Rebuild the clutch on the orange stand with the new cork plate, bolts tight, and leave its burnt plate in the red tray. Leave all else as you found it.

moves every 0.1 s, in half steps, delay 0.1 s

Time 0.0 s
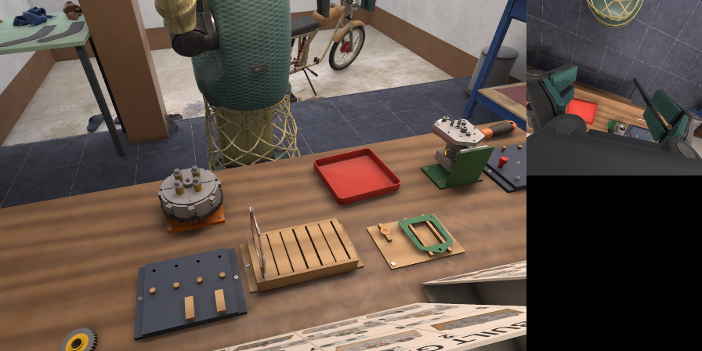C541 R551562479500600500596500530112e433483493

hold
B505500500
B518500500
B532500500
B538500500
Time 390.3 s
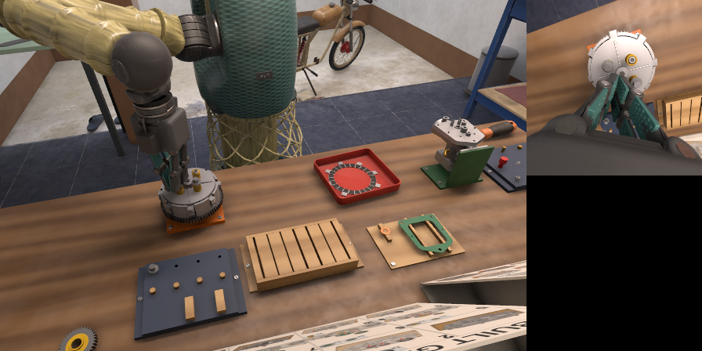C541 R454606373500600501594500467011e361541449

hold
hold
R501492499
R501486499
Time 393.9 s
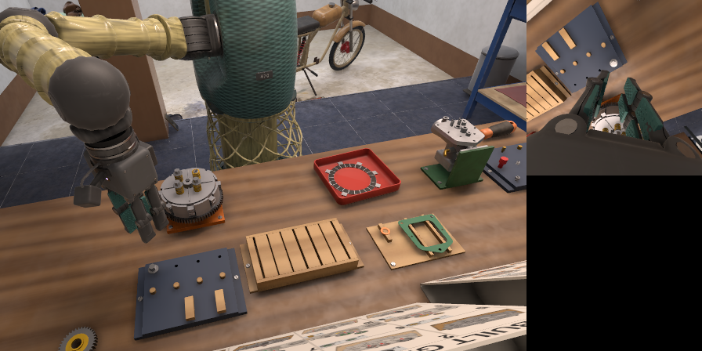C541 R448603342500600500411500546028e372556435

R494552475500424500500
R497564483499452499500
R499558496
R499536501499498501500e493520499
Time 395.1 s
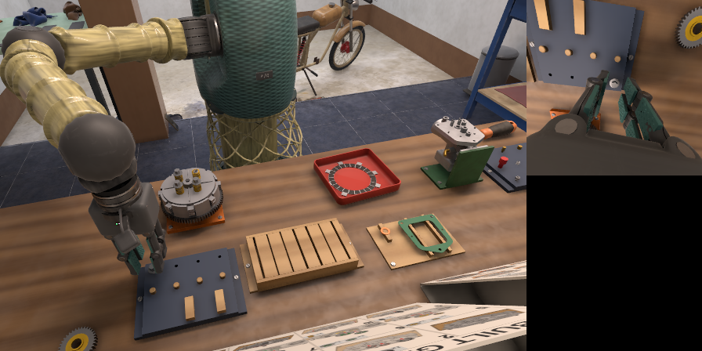C541 R447619337500600500400500493026e373564432

R500524500
R501514501
hold
hold
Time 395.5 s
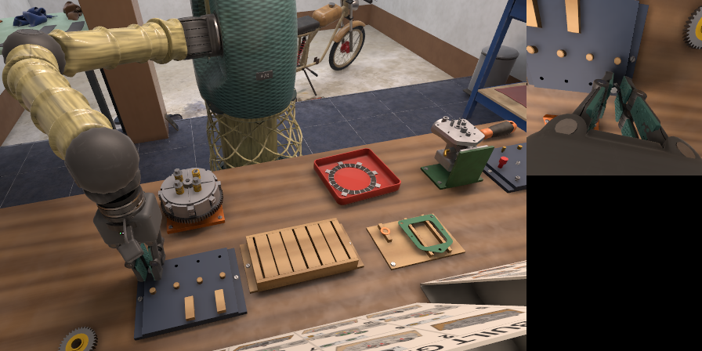C541 R447623336500600500400500494015e373565432

R501500501500500500485
hold
hold
hold
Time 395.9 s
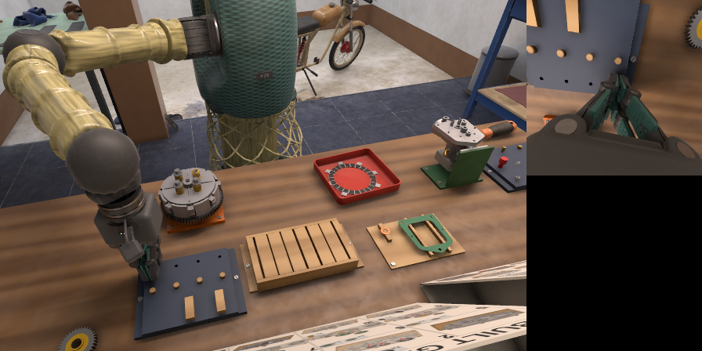C541 R447624336500600500400500494001e373565432

hold
hold
R501466501
R501432501e504478504
R501412504e507472504
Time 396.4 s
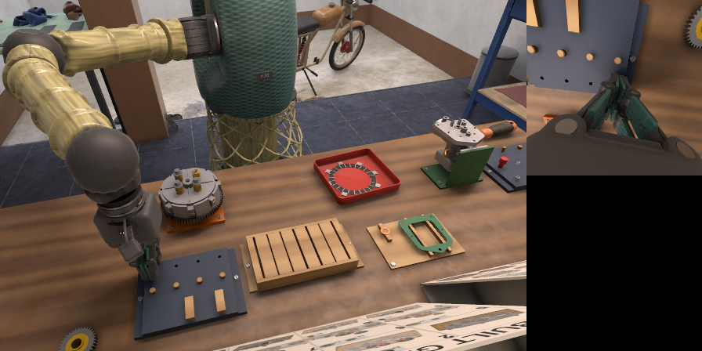C541 R447622336500600500400500494001e373564432

R504418510500498500500e504470507
R513432535500492500500e490470516
R522450571500486500500e472480523
R528466593500484500500e460488528
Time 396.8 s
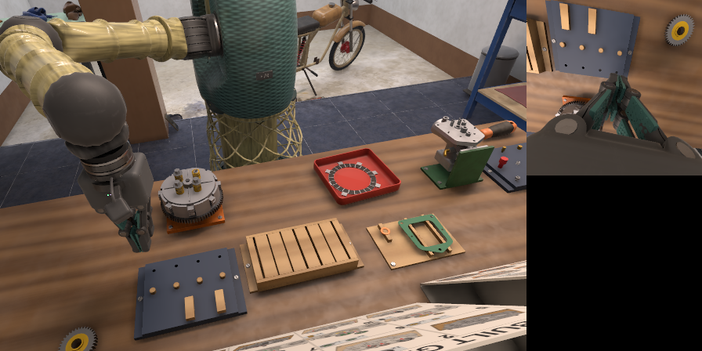C541 R448604340500600500400500491001e372558434

R532478600500482500500e462492527
R532486600503480500500e463498525
R534488602503480500500
R532486600503480500500
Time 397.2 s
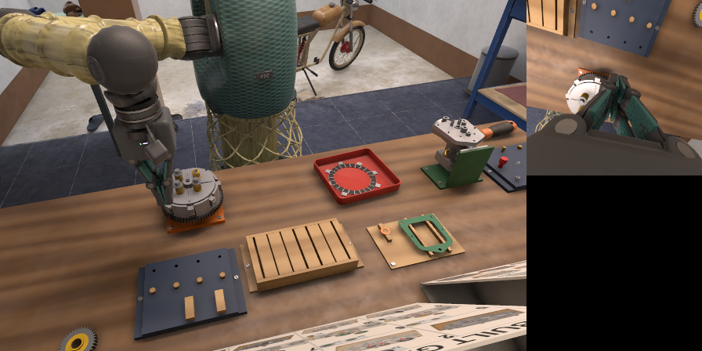C541 R454599361500600499403499477001e364556440

R531488596503482500500
R525498576503486500500
R517508551501490499500e489508506
R508510525501494499500
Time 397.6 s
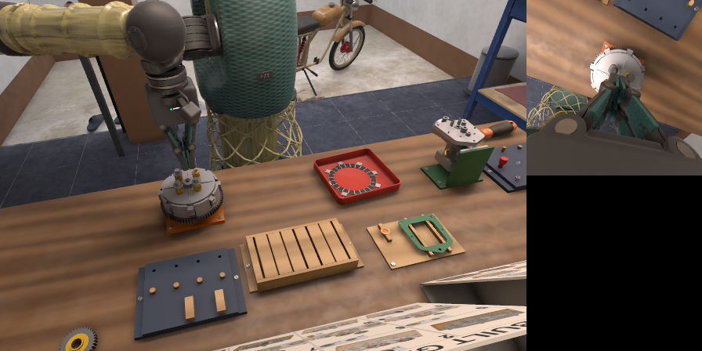C541 R460597380499600499406499465001e359554444

R503508508
hold
hold
hold
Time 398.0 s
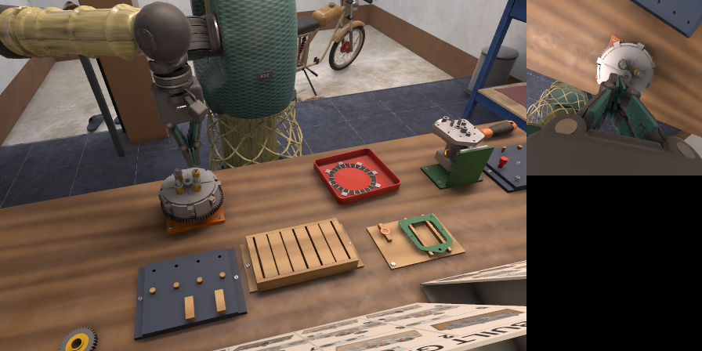C541 R461599384500600500407500463001e358556445

hold
R503510500
R503522500
R501528501
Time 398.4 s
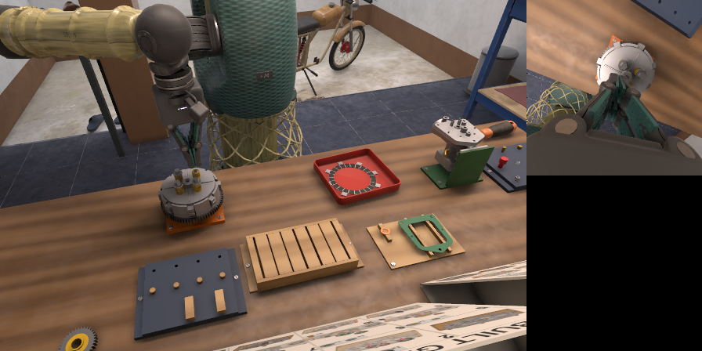C541 R462600383500600500407500463001e358556444

R501524501
R501514501
hold
hold
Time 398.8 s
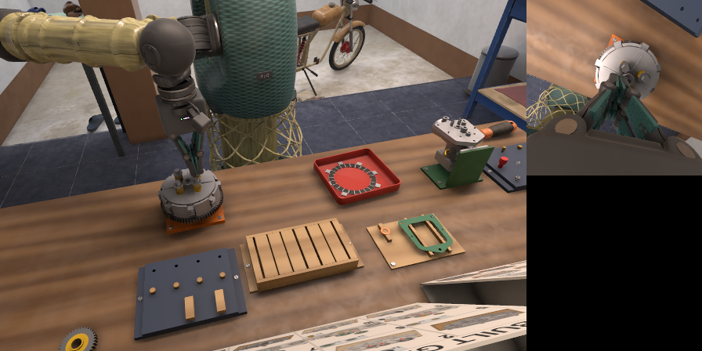C541 R462604384500600500407500463001e357557444

R501502501
hold
R500504500
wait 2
R503502500500516500500
R503502500500534500500e501500499
R501502501500554500500
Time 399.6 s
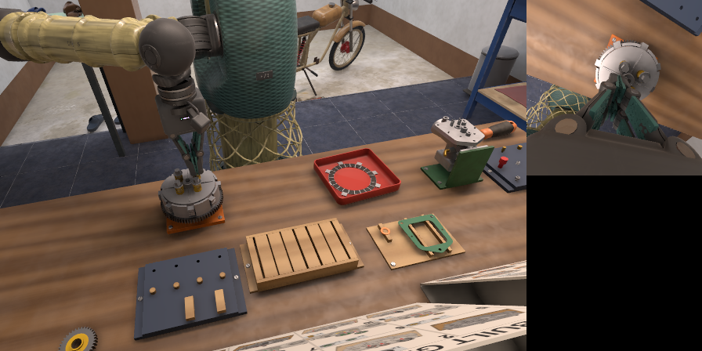C541 R462604384500600499406500467001e357557444

R500502500501570499500
R500502500501586499500e503490503
R501502501501600501500
R501502501501604501500e504488501
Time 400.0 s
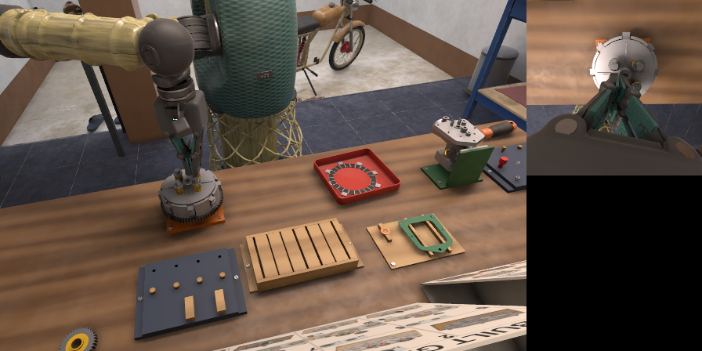C541 R462604384501600500401501517000e357555445

R501502501501604501500
R500502500500602500500e501488504
R500502500500604500500
R500502500500604500500e503484506
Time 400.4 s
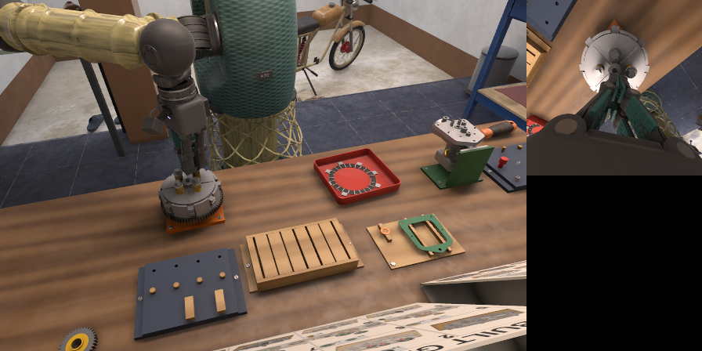C541 R462604384500600499442501581000e358552446

R501502501501604501500
R501502501501602501500e504484504
R500502500500602500500
R500502500500604500500e503484506
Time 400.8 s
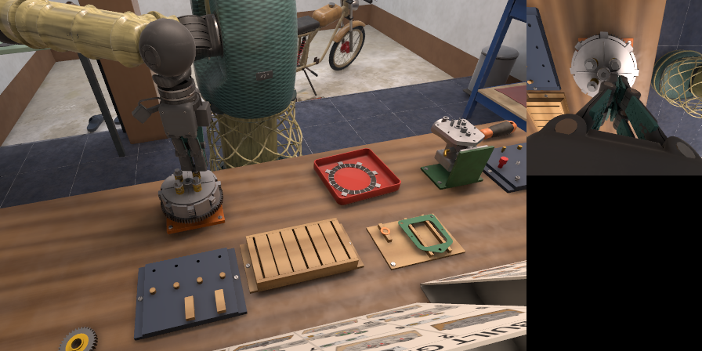C541 R462604384500600500516500599000e359548447

R500502500503604500500
R500502500503604500500e506482506
R501502501501602501500
R501502501501604501500e506482506
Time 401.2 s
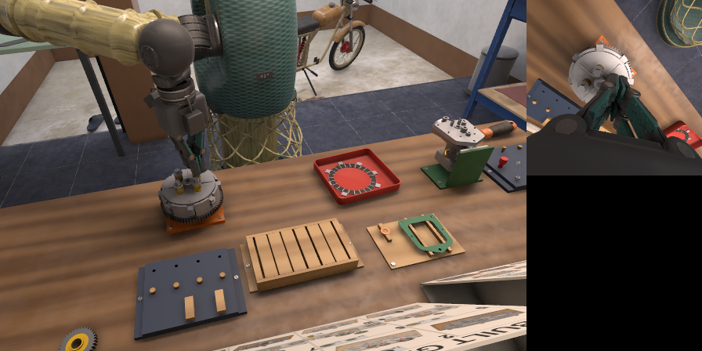C541 R462604384501600500581500559000e359544449

R500502500501604501500
R500502500501604501500e506480506
R501502501501602501500
R500502500500604500500e508476509
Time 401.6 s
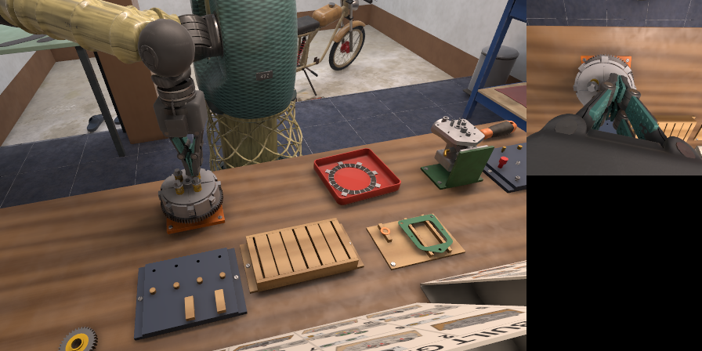C541 R462604384500600500599500485000e361539450

R500502500500604500500
R500502500501602501500e511474509
R500502500501604501500
R500502500500606500500e510474510
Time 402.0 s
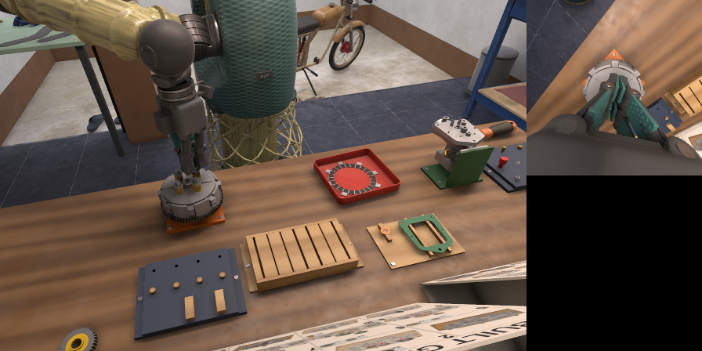C541 R461604384500600500560500420000e363533452

R500502500500606500500
R500502500501596501500e516472510
R500502500501582501500
R500502500500562500500
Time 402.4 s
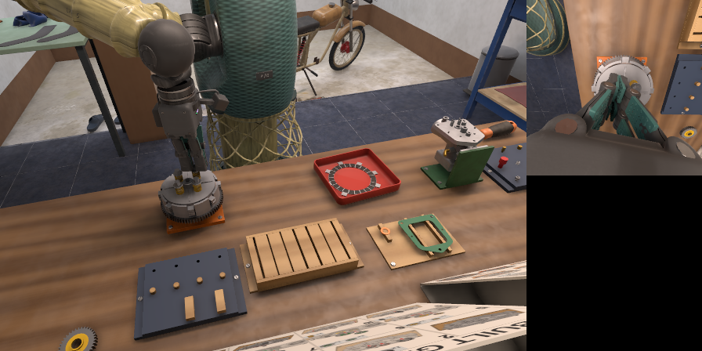C541 R461605384500600500487500401000e366527455

R501502501500544500500e523460514
R500502500500526500500e525458514
R500502500501510501510
R500502500501500501509
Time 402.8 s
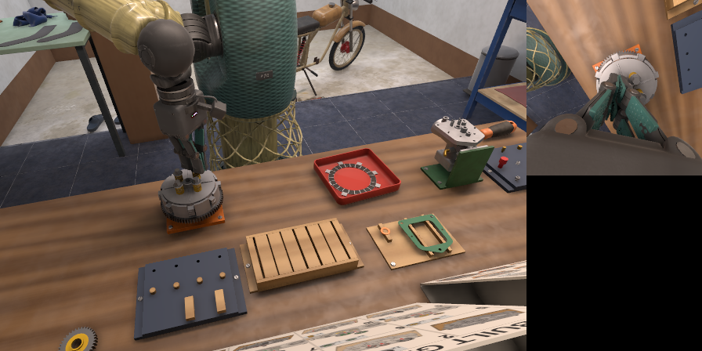C541 R461605384501600500453500411000e370519458

hold
hold
R501500501500496500500
R500492500500470500500
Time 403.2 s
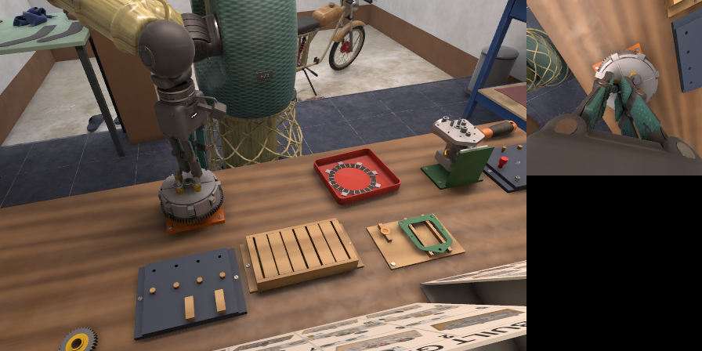C541 R461605384500600500453500412015e370519458

R501482499499438499500e486520494
R501484499499414499500e479532490
R500494500500400500500e480536486
R500500500499394501500
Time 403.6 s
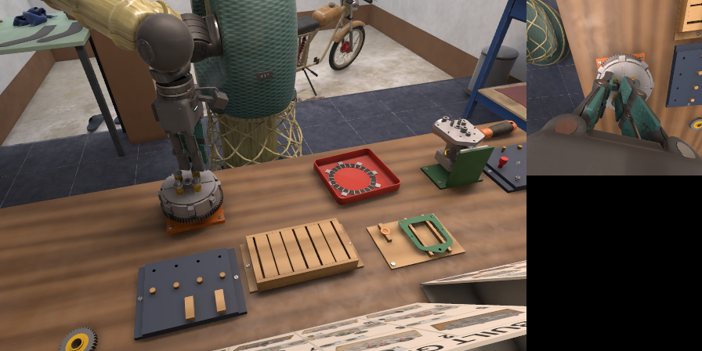C541 R461602384501600500492500400015e368523457

R501500501500394500500e483536486
R501498501500394500500
R500500500499394499500e484534487
R503500500499392499500
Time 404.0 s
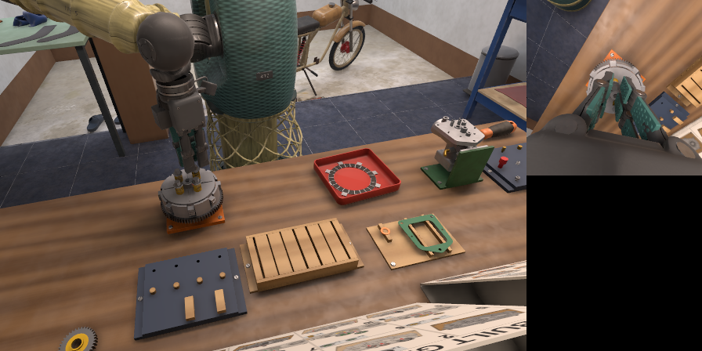C541 R461602384500600500566500425015e364530454

R501500501500392500500e490530487
R501500501500394500500
R500500500500394500500e492530489
R500500500500394500500
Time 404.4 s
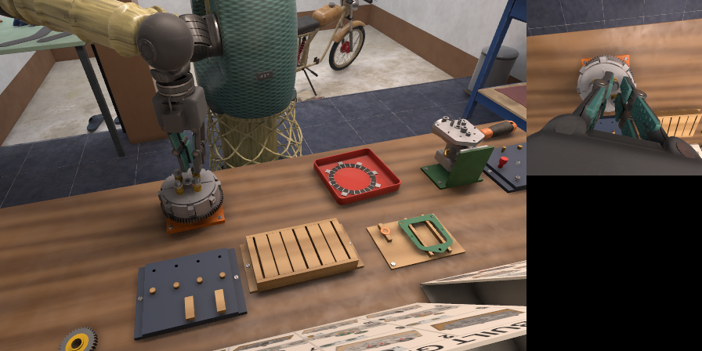C541 R461602384500600500600500495015e362536452

R503500500500394500500e493526490
R501500501499394499500
R501500501499392499500e492524491
R501500501500394500500
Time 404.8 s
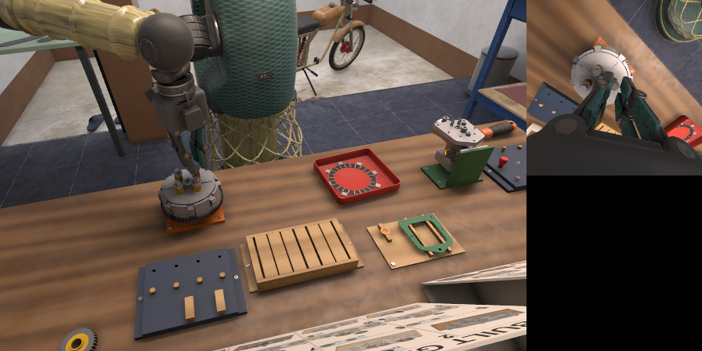C541 R462602383500600500573500569015e360542449

R503500500500396500500e497522492
R501500501500400500500
R500498500499400499500e496522493
R500498500499398499500
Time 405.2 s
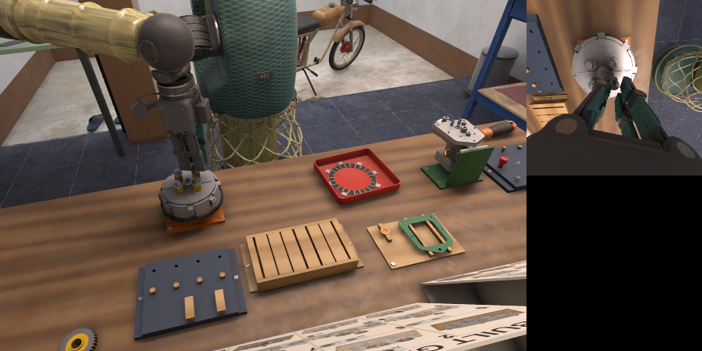C541 R462602384500600500503500600015e359546448

R501500501500398500500e496520493
R501500501500398500500
R503500500500398500500
R500500500499398499500e497518494
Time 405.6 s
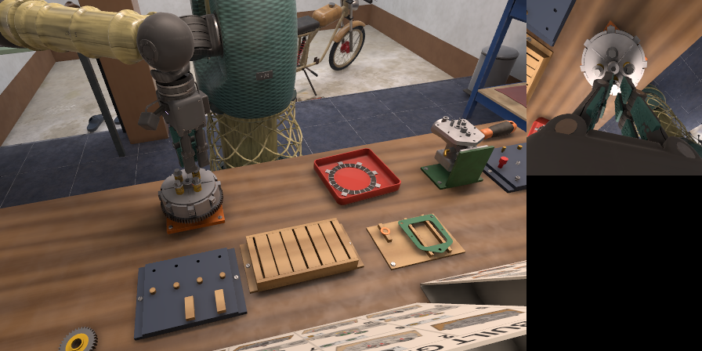C541 R462602384500600500433500574015e358550446

R501502501499404499500
R500512500500412500500e497520494
R501514501500434500500e497518494
R501508501500468500500
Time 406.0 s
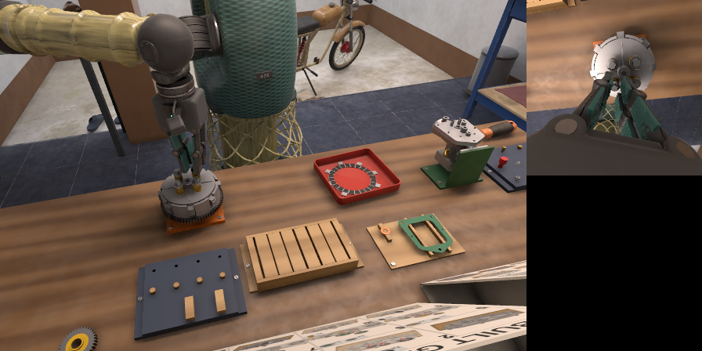C541 R462603383500600500401500511015e358554445

R500500500500492500485
hold
R501498501500500500500
R501498501
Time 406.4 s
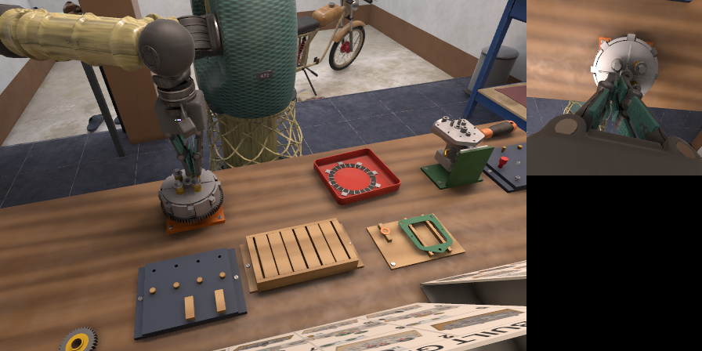C541 R462604383500600501400500497002e358555445

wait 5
R501496501
hold
hold
R501496501499516501500
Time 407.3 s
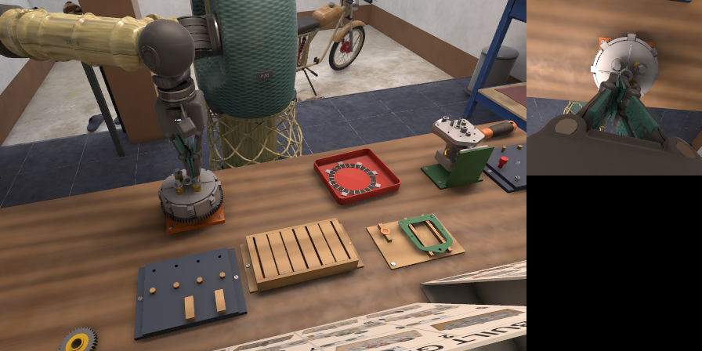C541 R462604383500600500400500496001e358555445

R501496501499534501500
R501496501500554500500
R501496501500572500500e500494503
R501496501500588500500
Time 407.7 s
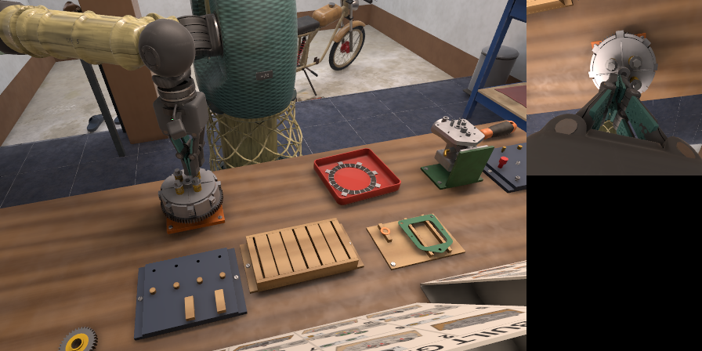C541 R462604383500600500404500528001e358553445

R501496501500598500500
R501496501500604500500e503484506
R501496501500606500500
R501496501501606501500e504482504
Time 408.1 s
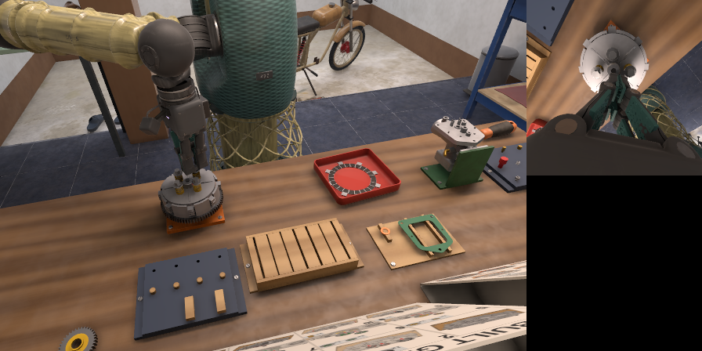C541 R462604383501600500448500585001e358551446

R501496501501604501500
R501496501501604501500e506480506
R501498501499604501500
R501496501501606501500e506480506
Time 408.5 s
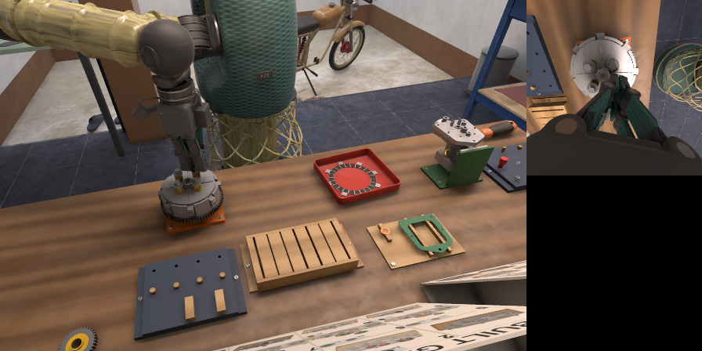C541 R462604383501600500524500597001e359547448

R501496501501606501500
R501496501500606500500e506482506
R501498501500604500500
R501498501501604501500e507478507
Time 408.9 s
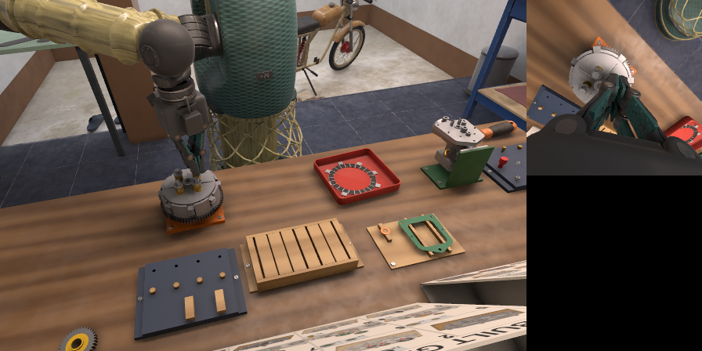C541 R462605384500600500586500551000e360542449

R501498501501606501500
R501498501501606501500e508474509
R501498501500606500500
R501498501500606500500e510474510
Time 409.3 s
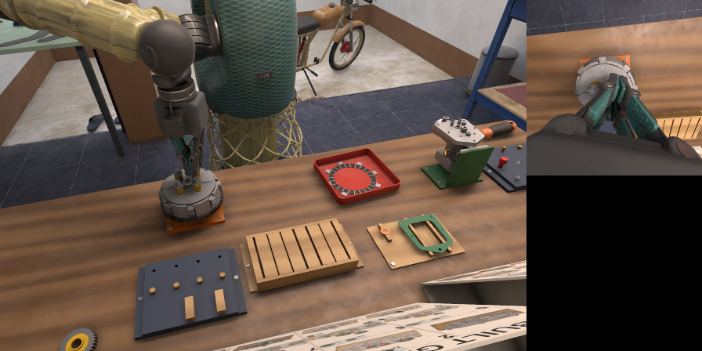C541 R462605384500600500597500475000e362537451

R501498501501604501500
R501498501501606501500e513470510
R501498501500604500500
R501498501500604500500e516468513
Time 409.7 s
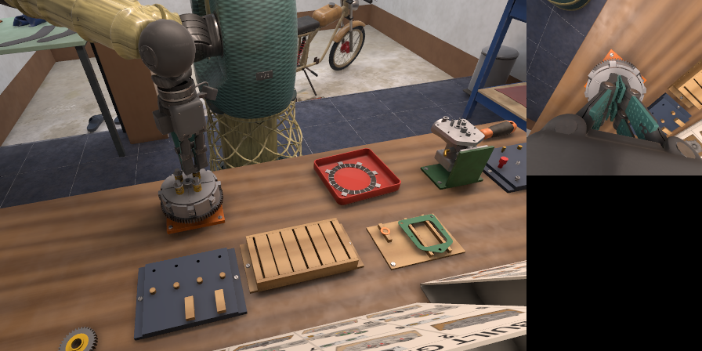C541 R461605384500600500549500413000e364531453

R501498501501602501500e517470511
R501498501501594501500
R501498501500580500500e517470511
R501498501500562500500
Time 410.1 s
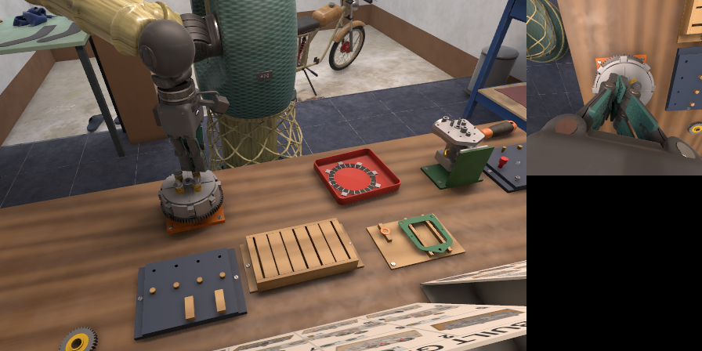C541 R461605384500600500480500402000e368523456

R501496501500544500500
R501496501501524501500
R501496501500508500510
R501496501500500500509
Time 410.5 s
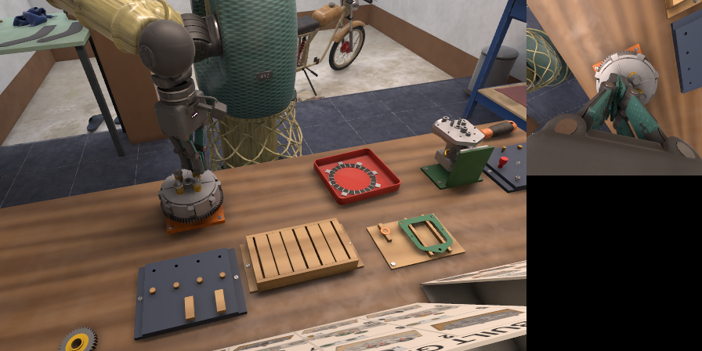C541 R461605384500600500453500412000e370519458

hold
hold
R500500500500496500500
R500492500500468500500
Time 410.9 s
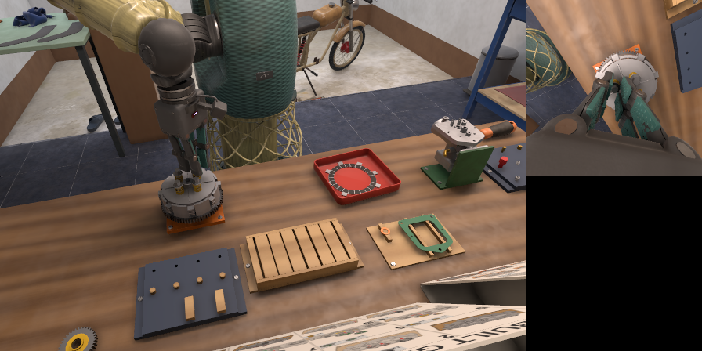C541 R462604384500600500454500411015e370519458

R500484500500434500500e486520494
R501486501500410500500e480532489
R500496500500400500500e479536484
R500500500500396500500
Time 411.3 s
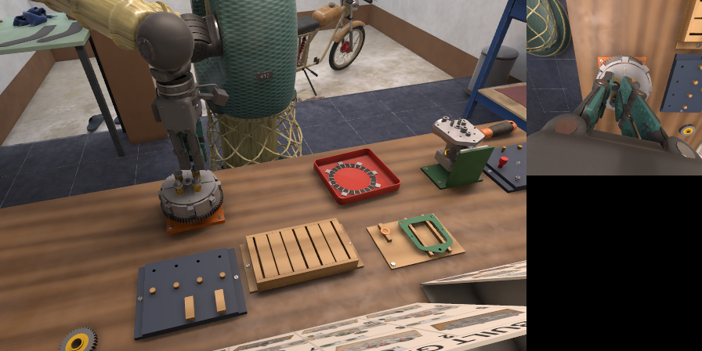C541 R462602384500600500505500400015e368523457

R501500501499394499500e482536487
R503498500499392499500
R500500500500394500500e487534487
R501500501500394500500
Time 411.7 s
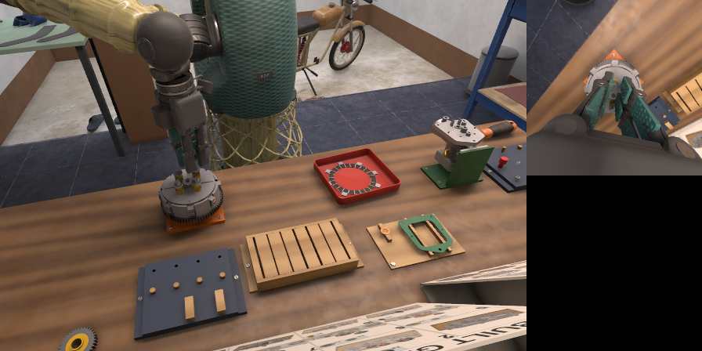C541 R461602383500600500574500433015e364530454

R501500501500392500500e490530487
R500500500499394499500
R501500499499396499500e492528489
R501500501499392501500
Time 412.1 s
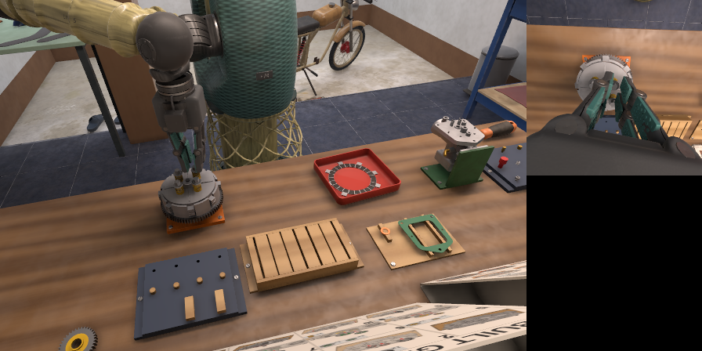C541 R462602384501600500600499507015e362537451

R501500501499392501500e493526490
R501500501500394500500
R500500500500394500500e494524492
R503498500500394500500
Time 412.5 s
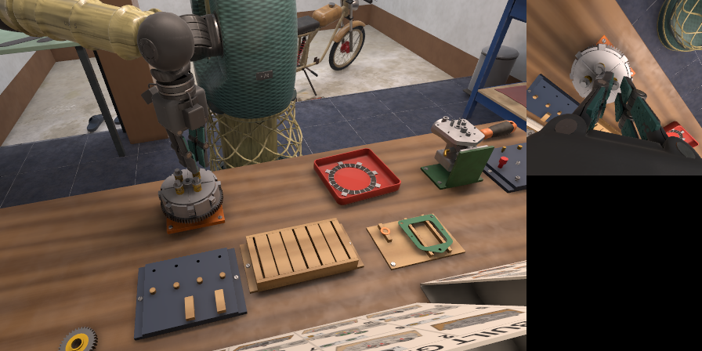C541 R462602384500600500564500577015e360542449

R501500501500396500500e496520493
R501500501500398500500
R500500500500398500500e496522493
R500500500500398500500
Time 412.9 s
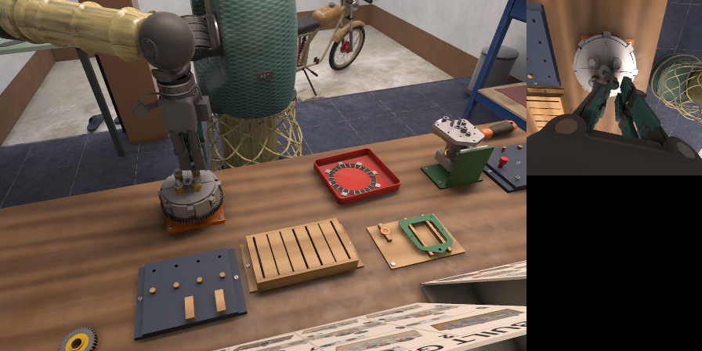C541 R462602384500600500491500600015e359546448

R501500501499398499500e494522494
R501498501499400499500
R501498501500400500500e499518493
R503498500500398500500
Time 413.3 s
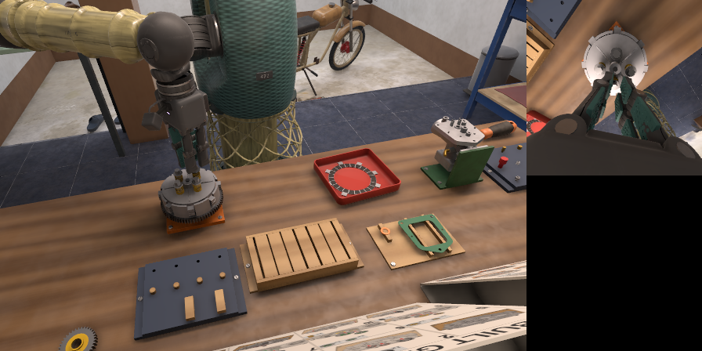C541 R462602384500600500425500566015e358550446

R501506499500402500500
R500512500500412500500e499518493
R501512501500436500500e497518494
R500508500500472500500e497510497
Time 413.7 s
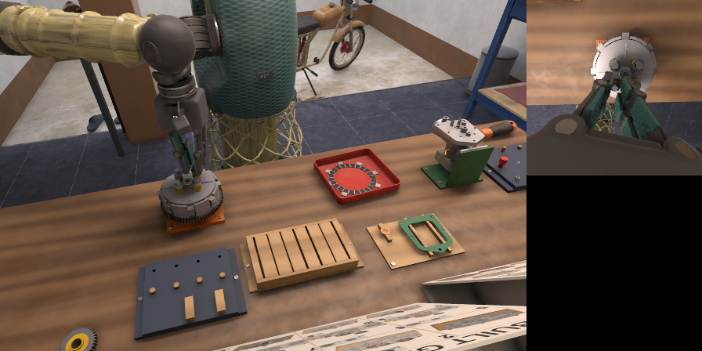C541 R462604384500600500400500503015e358554445

R501500501500494500485
hold
hold
hold
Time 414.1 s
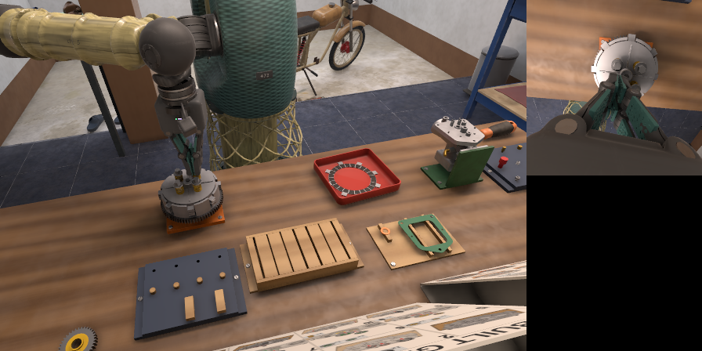C541 R462604384500600500400500496001e358555445

hold
hold
R501498501500516500500
R501498501500534500500
R501498501500554500500
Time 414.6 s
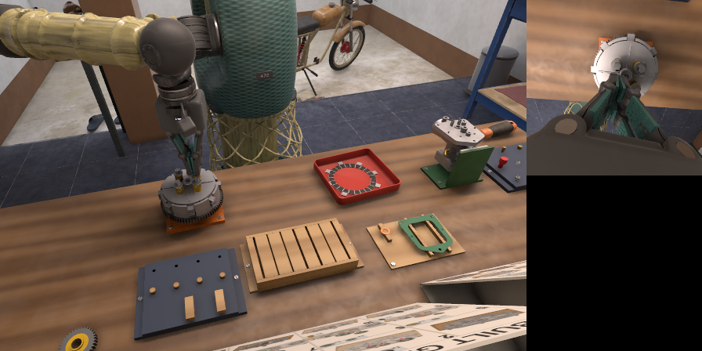C541 R462604384500600500400500501001e358555445

R501498501500572500500e500494503
R501498501500588500500
R501498501500598500500
R501500501500604500500e504484504
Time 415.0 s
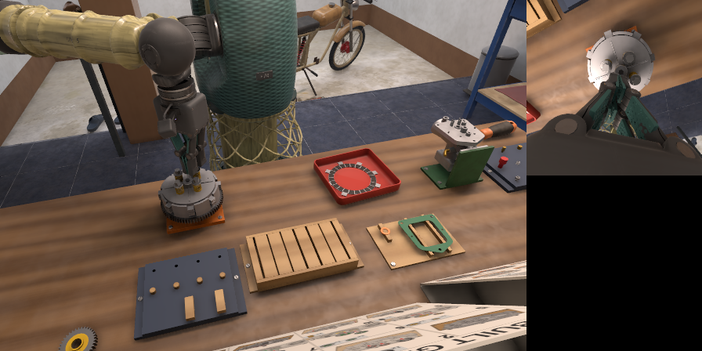C541 R462604384500600500414500551001e358553446

R503500500501606501500
R501500501501606501500e504486504
R501500501500604500500
R501500501500604500500e503484506
